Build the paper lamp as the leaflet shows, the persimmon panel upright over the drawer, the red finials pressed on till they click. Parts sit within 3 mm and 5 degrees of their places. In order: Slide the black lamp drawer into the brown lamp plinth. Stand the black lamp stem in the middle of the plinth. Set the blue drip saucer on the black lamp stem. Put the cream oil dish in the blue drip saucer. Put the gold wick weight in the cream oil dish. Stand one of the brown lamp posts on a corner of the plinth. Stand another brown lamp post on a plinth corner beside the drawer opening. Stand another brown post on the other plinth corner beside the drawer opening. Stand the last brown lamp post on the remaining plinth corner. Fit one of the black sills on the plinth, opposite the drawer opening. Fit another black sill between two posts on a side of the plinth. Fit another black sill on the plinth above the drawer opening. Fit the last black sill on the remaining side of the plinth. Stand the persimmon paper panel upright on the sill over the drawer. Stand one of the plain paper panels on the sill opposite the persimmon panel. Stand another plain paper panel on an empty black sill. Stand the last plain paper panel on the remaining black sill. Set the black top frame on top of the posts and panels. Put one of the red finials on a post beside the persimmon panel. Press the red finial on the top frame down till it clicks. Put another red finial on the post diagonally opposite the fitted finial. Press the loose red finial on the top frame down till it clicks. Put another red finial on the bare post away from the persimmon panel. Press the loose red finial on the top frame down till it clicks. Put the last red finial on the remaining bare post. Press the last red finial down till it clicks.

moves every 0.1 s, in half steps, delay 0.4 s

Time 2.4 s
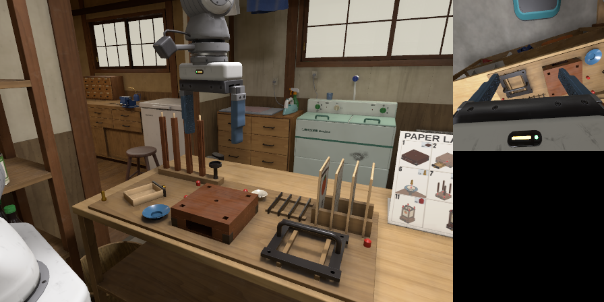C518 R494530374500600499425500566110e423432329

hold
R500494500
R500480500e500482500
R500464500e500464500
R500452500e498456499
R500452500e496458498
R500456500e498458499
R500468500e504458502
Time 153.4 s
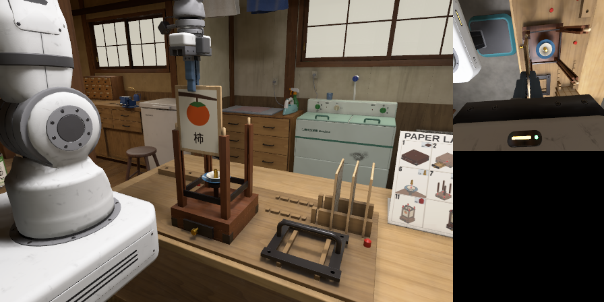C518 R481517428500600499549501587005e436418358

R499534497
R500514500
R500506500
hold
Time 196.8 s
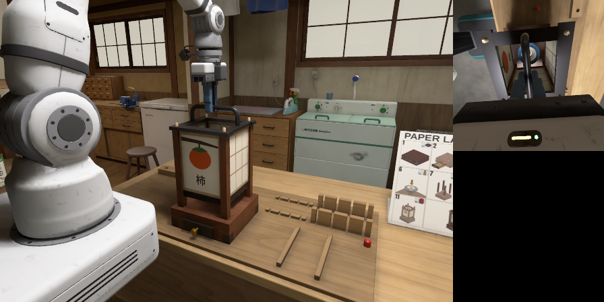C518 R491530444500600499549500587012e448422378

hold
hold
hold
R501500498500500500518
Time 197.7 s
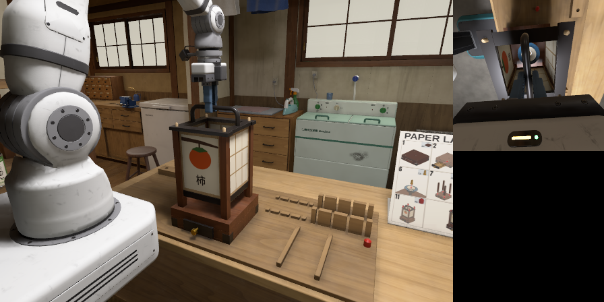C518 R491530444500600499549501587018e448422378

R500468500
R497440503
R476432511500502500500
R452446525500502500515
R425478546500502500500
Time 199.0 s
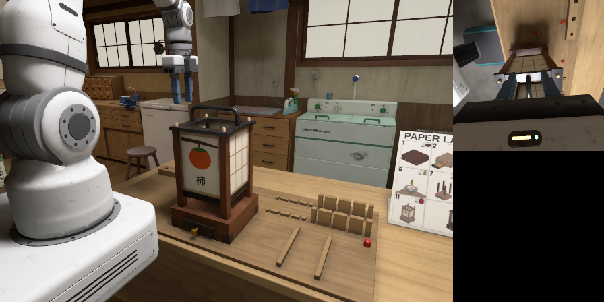C518 R468527459500600499550501586045e443422383

R500632524502502501500
R506632522
R508632521500502500500
R506630520500502500500
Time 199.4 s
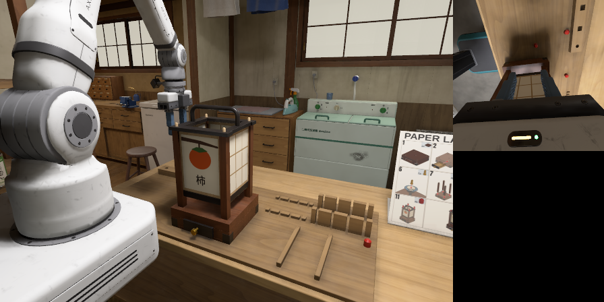C518 R462554466500600499552501585045e445431402

R504624515
R503602508503502499500
R503574503
R501538503
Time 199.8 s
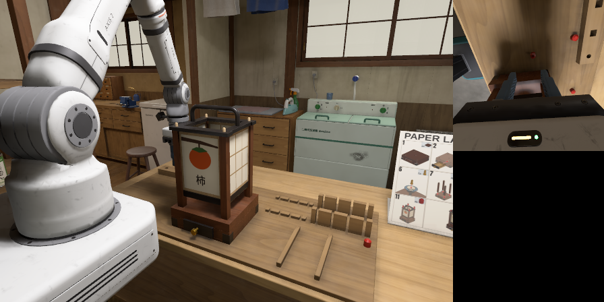C518 R463581472500600499553501585045e450446422

hold
hold
hold
hold
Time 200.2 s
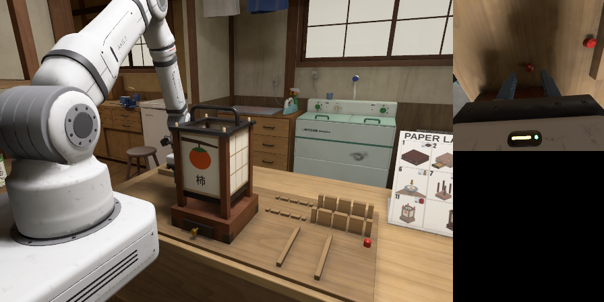C518 R463603474500600499554501584045e453461435

R505520498
R508540497
R507546499
R504538502
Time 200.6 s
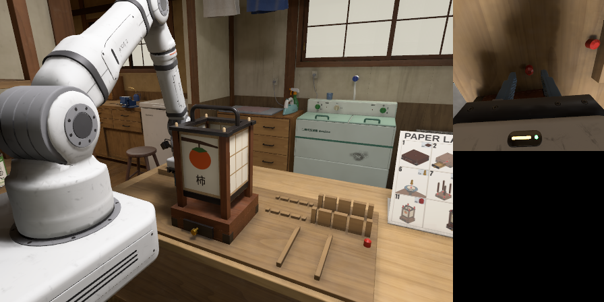C518 R463605474500600500554500584045e453462436

R501522498
R500508500
R500500500
hold
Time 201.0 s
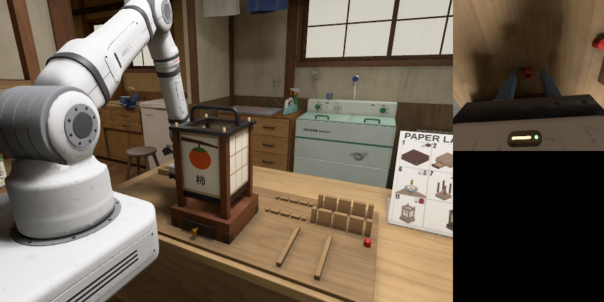C518 R464611474500600500554500584045e455467438

R500500500500500500460
R500500500500500500460
R500500500500500500460
R500498500500500500460
hold
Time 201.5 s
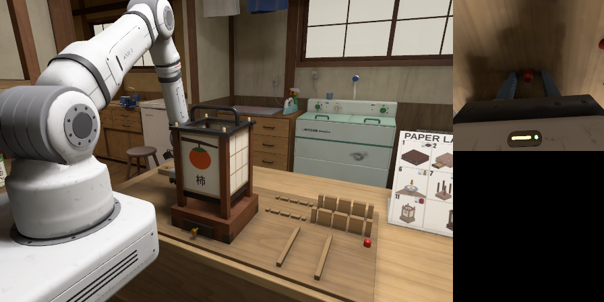C518 R464614474500600500554500584045e455470440

hold
hold
hold
hold
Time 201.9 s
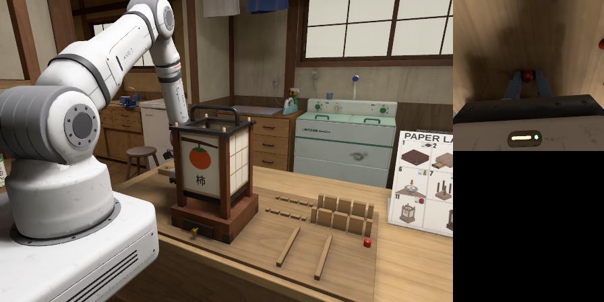C518 R464614474500600500554500584022e455470440

hold
R497466497
R493428495
R486394487
R482376481
R479366478
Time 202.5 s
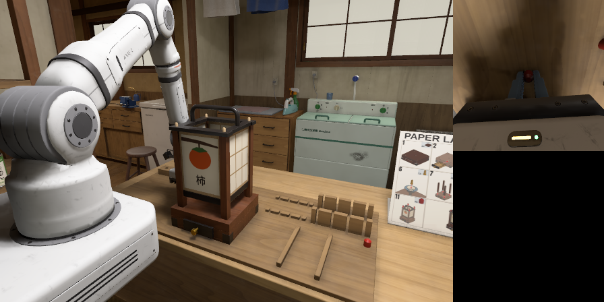C518 R464614474500600500554500584017e455470440

R479366473
R482366472
R484366471
R488366467
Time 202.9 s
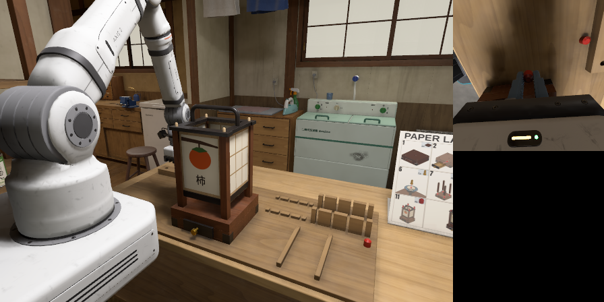C518 R462590471500600500554500584017e451453429

R493366462
R499366456
R507370453
R517378442
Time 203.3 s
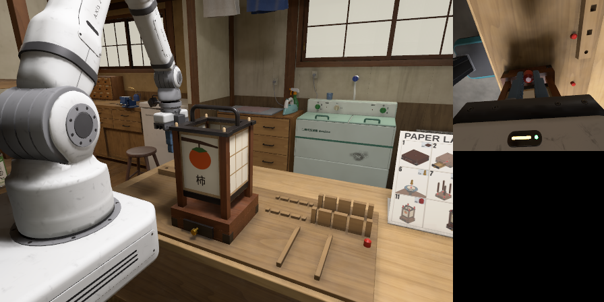C518 R458562465500600500554499584017e445435409

R526390431
R538424418
R546464413
R543506431
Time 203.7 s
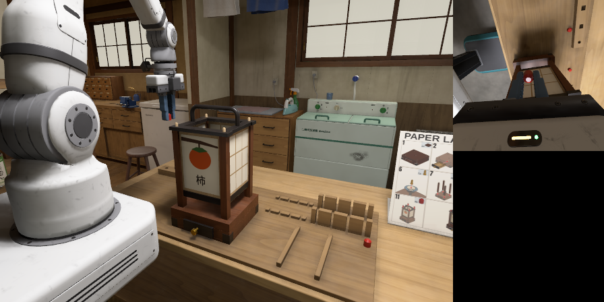C518 R458534456500600500554499584017e441423385

R528532456
R513528480
hold
hold
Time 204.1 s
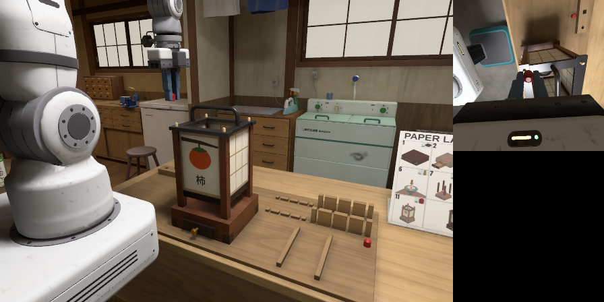C518 R466521439500600501554500584017e437418364

R500500500
hold
hold
hold
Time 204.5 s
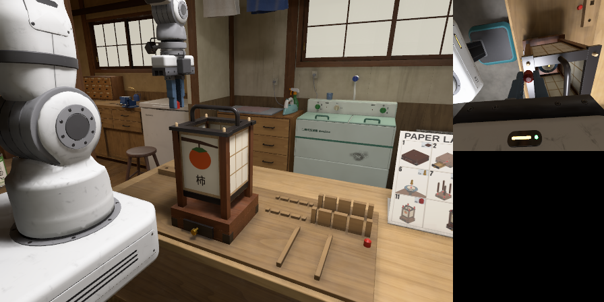C518 R468525435500600500554500584017e437418362

R497524503
R496548505
R496548505
R497534501
R499524497
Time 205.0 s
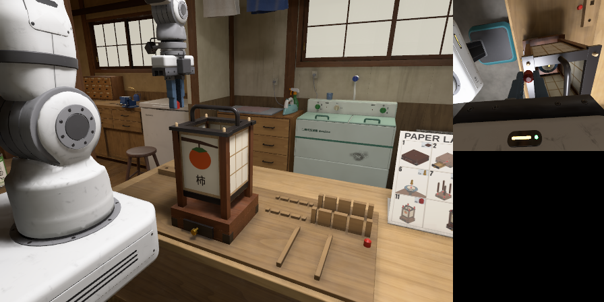C518 R468525435500600500554500584017e437418362

R501520498
hold
hold
hold
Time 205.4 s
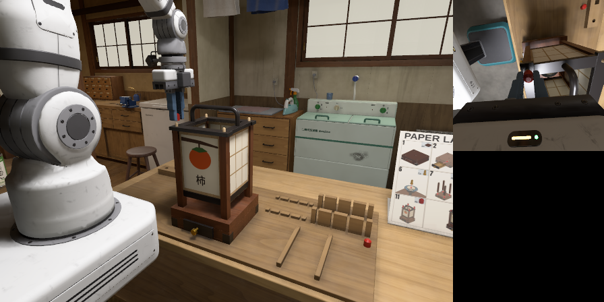C518 R468534436500600499554500584017e439419368

hold
R499500502
R500500500500500500510
R500500500500500500506
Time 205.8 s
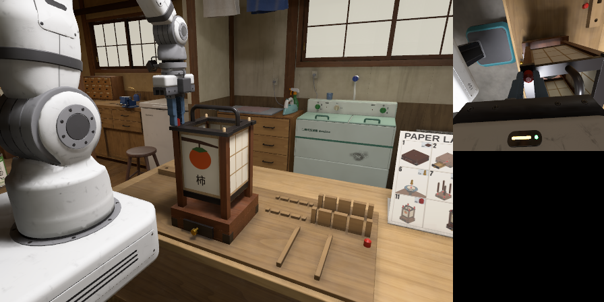C518 R468537435500600500554500584017e440419369

hold
hold
hold
hold
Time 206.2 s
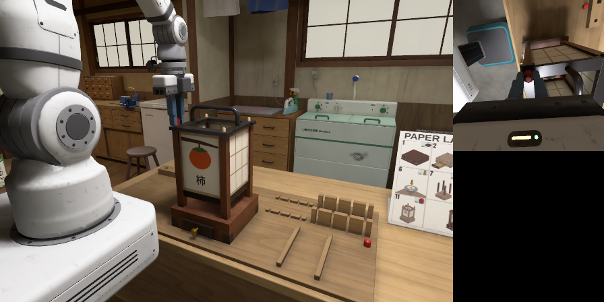C518 R468537436500600500554500584017e440419369

hold
hold
R500486500
R500472500
R500468500
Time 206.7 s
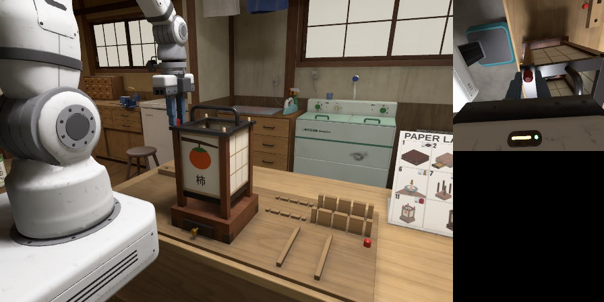C518 R468537436500600500554500584023e440419369

R498474499
R499486502
hold
R500500500
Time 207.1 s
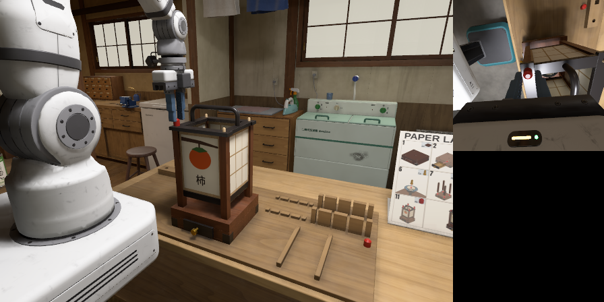C518 R468533436500600500554500584023e439419367

R500500500500500500477
hold
hold
hold
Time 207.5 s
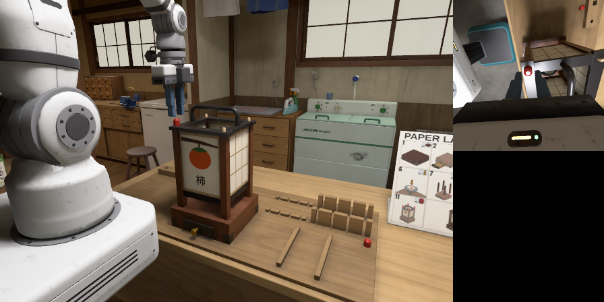C518 R468530436500600500554500584023e438419365

hold
hold
hold
R500508500
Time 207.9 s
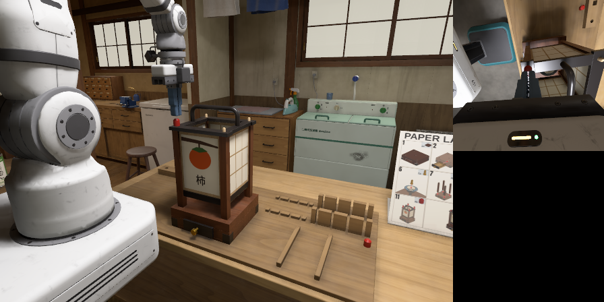C518 R467530436500600500554500584000e438419365

R500516500
R500518500
R500514500
R499516497
R501520498
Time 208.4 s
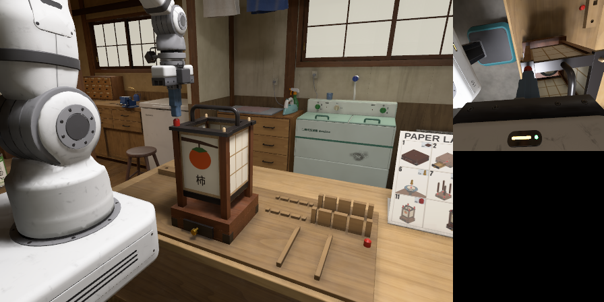C518 R467532436500600500554500584000e438419366

R500518500
hold
hold
hold
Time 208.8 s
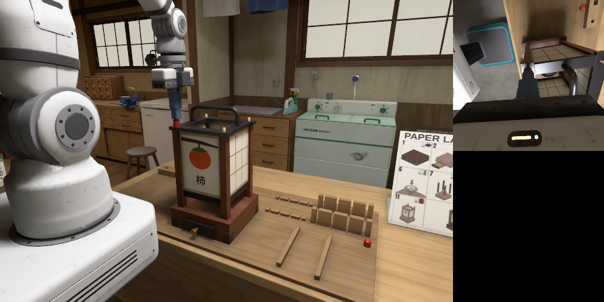C518 R468533436500600500554500584000e439419367

R500486500499496502500
R505452504499488502500
R522424529501470503500
R540424553502452505540
R562452584501442507540
R576484601501438507540
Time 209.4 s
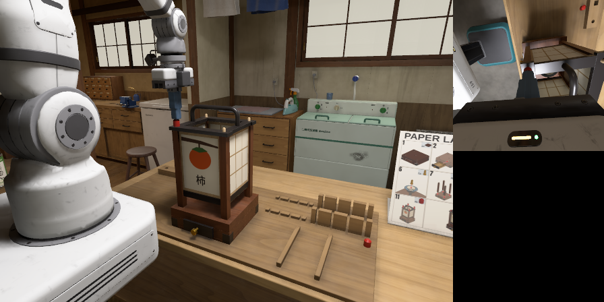C518 R467532436500600500553500585000e439419366

R582514603501436507540
R581538601500436509534
R576560592499438508500
R572578586499438506500
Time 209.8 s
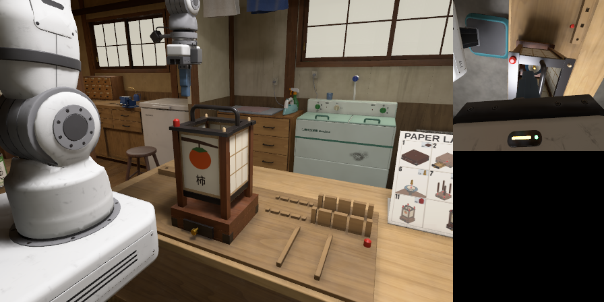C518 R475518446496600501525500597002e441420371

R564592574499436506500
R559604560498438506500
R554616547498440504500
R549624539498446504500
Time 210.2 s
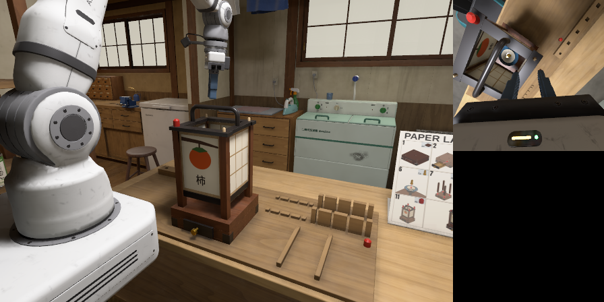C518 R492524467490599497479501598038e456429395

R541628527499462502500
R538632519497480501500
R534632513500492500500
R531634509
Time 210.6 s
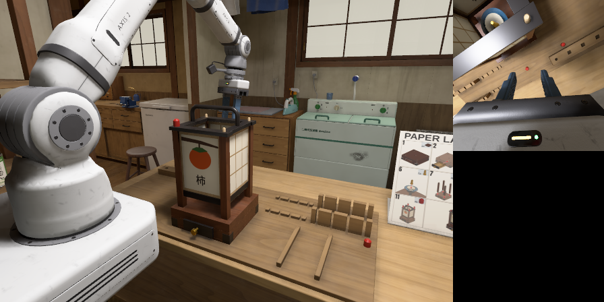C518 R505546481487599490438500578045e470447415

R525632507
R522628505501500498500
R515606500
R508576497
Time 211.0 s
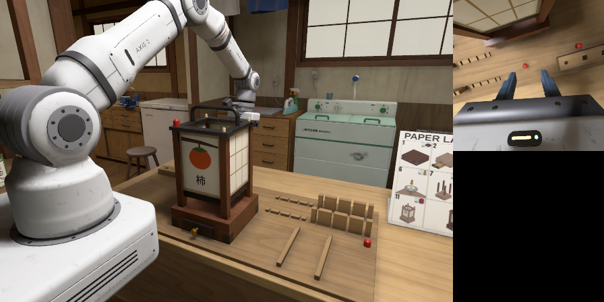C518 R514573486488598486424500565045e479466427

R503538499
hold
R500500500
hold
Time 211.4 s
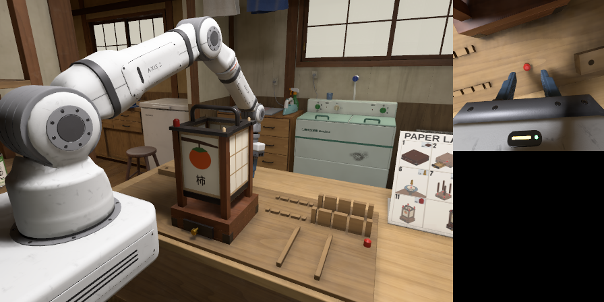C518 R518600487488598486424500565045e485484434

hold
hold
R499520497
R498538495
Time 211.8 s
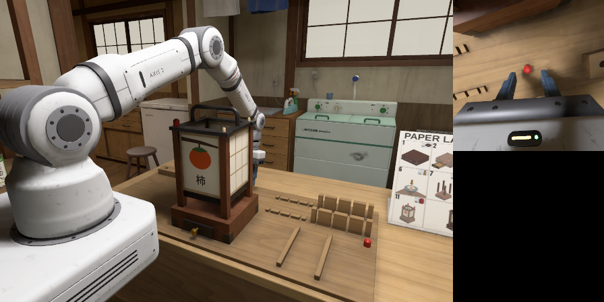C518 R519604486488598486424500565045e486488435

R498546495
R498538495
R497522497
hold
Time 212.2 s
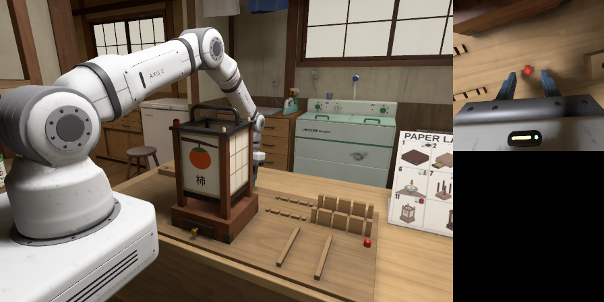C518 R519607486488598486424500565045e486489435

hold
hold
hold
R500500500500500500460
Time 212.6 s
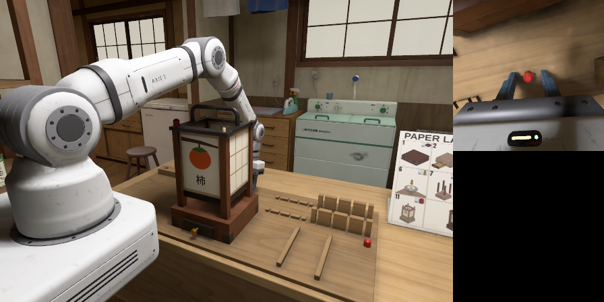C518 R518614485488598486424500565045e487494436

R500500500500500500460
R500500500500500500460
R500498500500500500466
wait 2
R501500498
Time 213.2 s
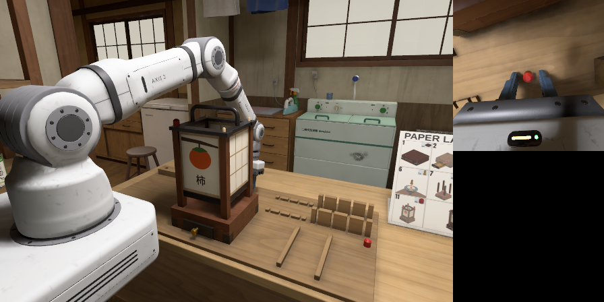C518 R518614485488598486424500565034e487494436

hold
hold
hold
R500468500
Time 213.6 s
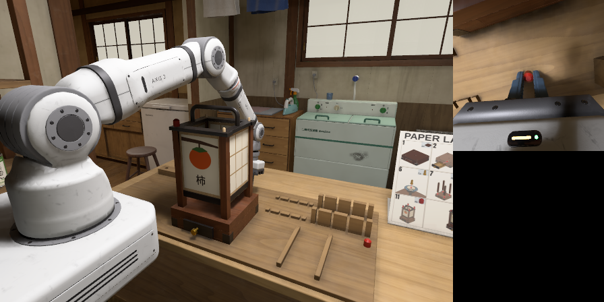C518 R518614485488598486424500565017e487494436

R500432500
R499396497
R500378496
R501368492
R503366488
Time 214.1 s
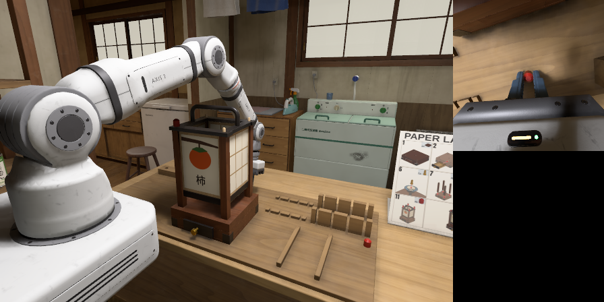C518 R518612485488598486424500565017e487492436

R504366486
R504368482
R505370478
R505370474
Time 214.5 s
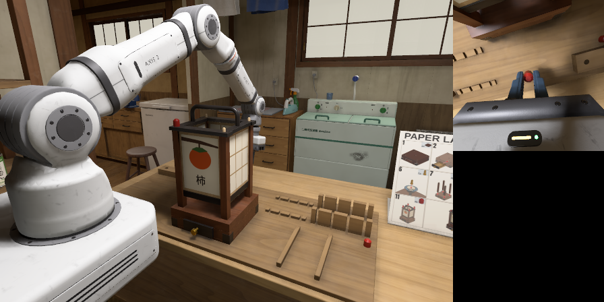C518 R519587484489598487424500565017e483474430

R504372467
R505374459
R503378447
R504390436
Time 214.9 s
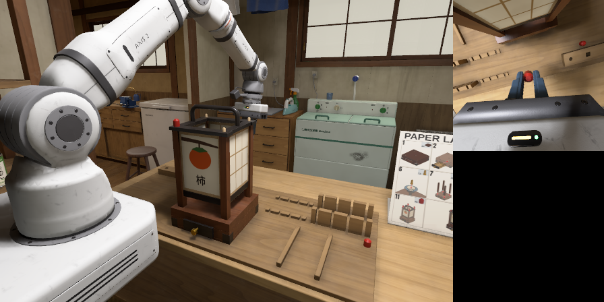C518 R519559481489598487424500565017e479458421

R503424418
R502462411
R501502426
R500526454
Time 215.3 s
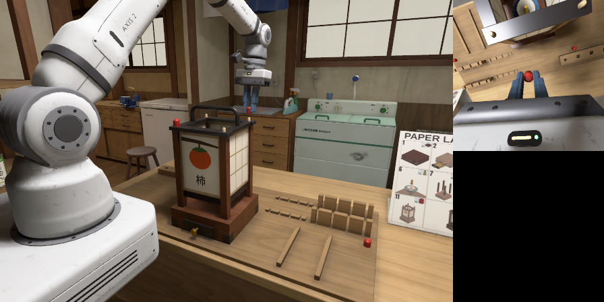C518 R520532472488598487424500565017e474444409

R500524480
hold
R501500498
hold
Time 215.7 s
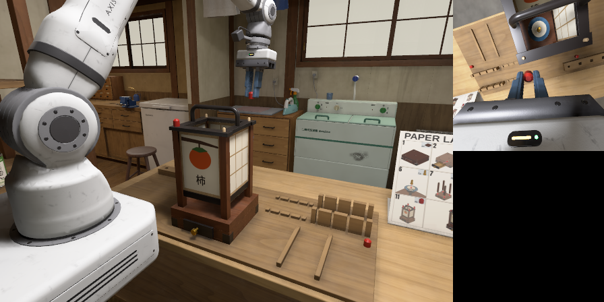C518 R520522455488598487424500565017e470435397

hold
hold
hold
R491522492
